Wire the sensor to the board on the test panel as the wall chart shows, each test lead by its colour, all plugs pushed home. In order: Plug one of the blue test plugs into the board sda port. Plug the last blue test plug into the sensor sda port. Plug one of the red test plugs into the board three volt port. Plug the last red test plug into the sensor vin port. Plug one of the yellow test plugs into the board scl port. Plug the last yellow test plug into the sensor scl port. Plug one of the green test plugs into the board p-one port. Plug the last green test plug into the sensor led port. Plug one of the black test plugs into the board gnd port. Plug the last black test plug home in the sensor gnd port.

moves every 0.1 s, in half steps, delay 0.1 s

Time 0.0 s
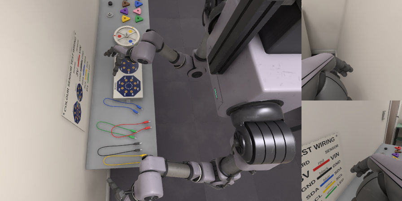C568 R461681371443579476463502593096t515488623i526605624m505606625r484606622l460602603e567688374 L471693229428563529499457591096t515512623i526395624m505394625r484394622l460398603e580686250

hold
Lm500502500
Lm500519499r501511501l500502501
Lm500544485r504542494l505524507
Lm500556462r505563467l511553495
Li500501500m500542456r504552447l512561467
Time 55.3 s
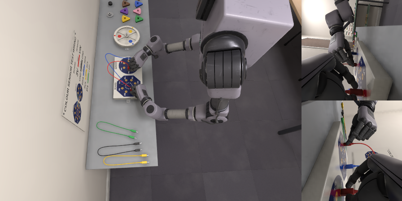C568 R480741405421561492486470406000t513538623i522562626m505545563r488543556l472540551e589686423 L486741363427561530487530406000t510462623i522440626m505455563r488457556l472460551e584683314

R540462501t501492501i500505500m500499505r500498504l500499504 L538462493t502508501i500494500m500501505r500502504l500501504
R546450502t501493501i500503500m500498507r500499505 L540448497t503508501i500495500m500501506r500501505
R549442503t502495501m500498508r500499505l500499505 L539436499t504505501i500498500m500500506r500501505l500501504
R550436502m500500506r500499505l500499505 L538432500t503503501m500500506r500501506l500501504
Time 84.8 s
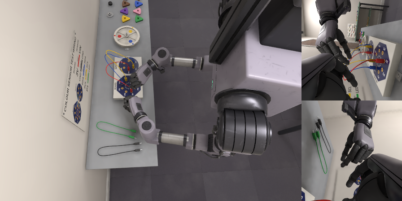C568 R483714359421561495482470406011t515528625i522565625m505544574r489540566l473538559e602685381 L477719332428561532483530406010t514471624i522436626m505457574r489460566l473462560e582685278

B514563494
B513558494
B511550495
R502500503 B510542496
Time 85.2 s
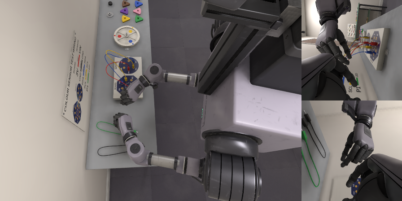C568 R473714336421561497480470407011t515528625i522565625m505544574r489540566l473538559e592685356 L467719309429561534481530406010t514471624i522436626m505457574r489460566l473462560e571685253

B508533497
B505523498
B503513498
hold
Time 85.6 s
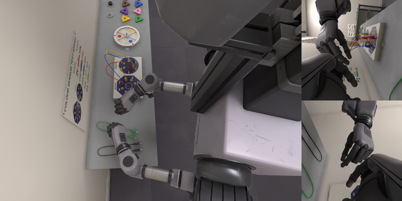C568 R468714325421561498479470407011t515528625i522565625m505544574r489540566l473538559e587685342 L462719299429561534481530407010t514471624i522436626m505457574r489460566l473462560e564685239

hold
hold
hold
hold
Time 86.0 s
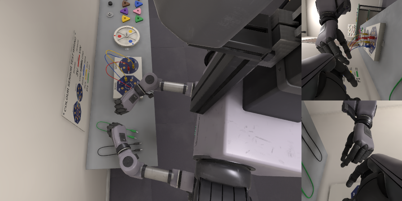C568 R468714326421561498479470407011t515528625i522565625m505544574r489540566l473538559e586685341 L462719299429561534481530407010t514471624i522436626m505457574r489460566l473462560e563685238

hold
hold
R500500500500500496500 L502500499498500497500
R502500499498500489500 L503500501497500490500
R503500498496502479500 L504498502495500480500
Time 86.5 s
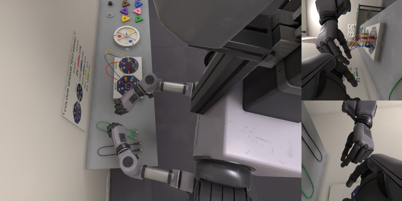C568 R468714326422562498479470407011t515528625i522565625m505544574r489540566l473538559e586685341 L462719299429562534481530406010t514471624i522436626m505457574r489460566l473462560e563685238

R503502498496502470500 L505496501491500470500
R503502498495502465500 L507496500488500465500
R503502498496502463500 L507498500488498465500
R505502497495502461500 L508498502487498463500
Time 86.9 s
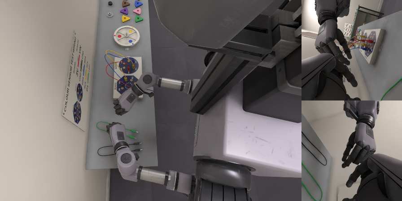C568 R469715325434575497472472408011t515528625i522565625m505544574r489540566l473538559e583686345 L464719299442576530486527405010t514471624i522436626m505457574r489460566l473462560e560686237

R503502498495502461500 L508498502487500463500
R503502498495502461500 L507498500487500463500
R502504499495504461500 L507500500489498462500
R503504498495504461500 L507500500489498462500
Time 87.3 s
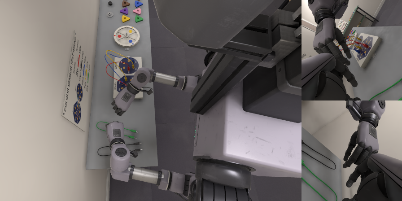C568 R471716325457590495464478409011t515528625i522565625m505544574r489540566l473538559e575687348 L466720299463590521493520402010t514471624i522436626m505457574r489460566l473462560e553687237

R503504498495502461500 L508500502486498462500
R503504498496502463500 L507500503487500463500
R503506498495502461500 L508502502489500462500
R502514496493502462500 L507510500489500462500
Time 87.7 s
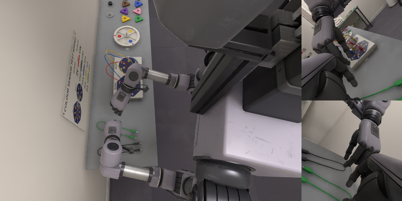C568 R473718324483598493457486411011t515528625i522565625m505544574r489540566l473538559e566688349 L469720299488598512499512401010t514471624i522436626m505457574r489460566l473462560e543688240

R502524496493502462500 L507522500487498463500
R503540498495502461500 L507542503487498463500
R503552498496504463500 L508558502487500463500
R503560498496504463500 L508568502487500463500
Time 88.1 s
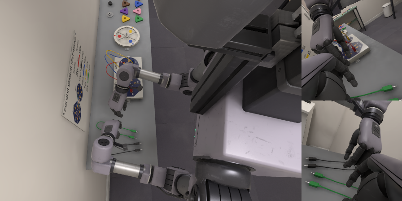C568 R475722323510599489452495412011t515528625i522565625m505544574r489540566l473538559e556687349 L471725299514599504502503400010t514471624i522436626m505457574r489460566l473462560e534687243

R503556498496502463500 L507564500488498465500
R502546499496502463500 L508556502488498465500
R502532499496504463500 L507542500488498465500
R503518498495504465500 L505522501489498467500
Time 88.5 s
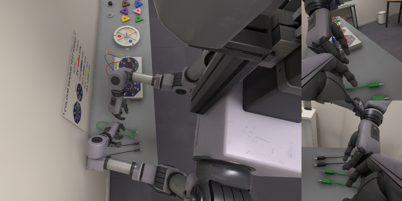C568 R476734323536592485451505413011t515528625i522565625m505544574r489540566l473538559e546686350 L474738299539592495502493400010t514471624i522436626m505457574r489460566l473462560e524686245

R503510498496502467500 L507512500490498468500
R503506498496502474500 L504504500493500476500
R500504500497502483500 L503502501493500485500
R503502501
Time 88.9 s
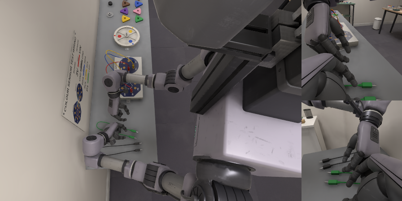C568 R478736322556581481451514414011t515528625i522565625m505544574r489540566l473538559e538684351 L476741299558581489501486401010t514471624i522436626m505457574r489460566l473462560e515683247

hold
hold
hold
hold
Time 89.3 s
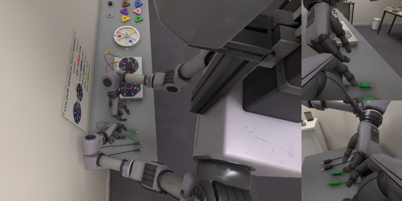C568 R478736322558579480451515414011t515528625i522565625m505544574r489540566l473538559e537683351 L477741299560579488501484401010t514471624i522436626m505457574r489460566l473462560e514683247

hold
hold
R499502503 L501500502
hold
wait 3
